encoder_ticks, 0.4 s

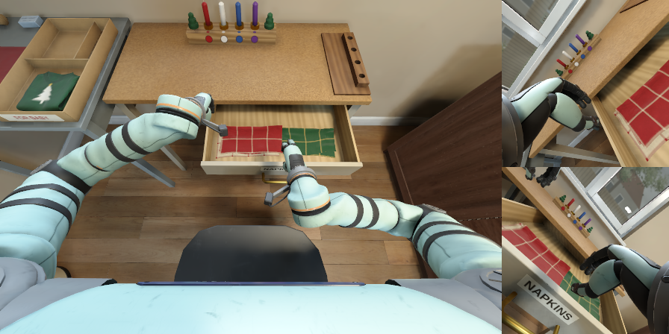R joints 31 39 -62 140 12 -116 110, 398 -100 788, 42 1 -91, 91 2 42, 28, tips 13 19 104, 18 59 105, 3 60 105. L joints 49 42 -43 127 53 -114 102, 507 120 831, 18 0 -98, -98 2 -18, 27, tips 13 -19 104, 18 -59 105, 3 -59 105. Torso joints 168. Base. Head 0 55. Camera 175 0 1257, 37 0 -93, 0 -100 0
2406,2487,1338,3645,2182,724,3302,28,13,19,104,18,59,105,3,60,105,2607,2530,1557,3488,2646,756,3207,27,13,-19,104,18,-59,105,3,-59,105,168,0,0,2048,2049,2674

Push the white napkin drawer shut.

2342,2503,1148,3586,1897,754,3423,28,13,19,104,18,59,105,3,59,105,2541,2612,1582,3618,2591,761,3228,27,13,-19,104,18,-59,104,3,-58,105,168,0,0,2048,2049,2674
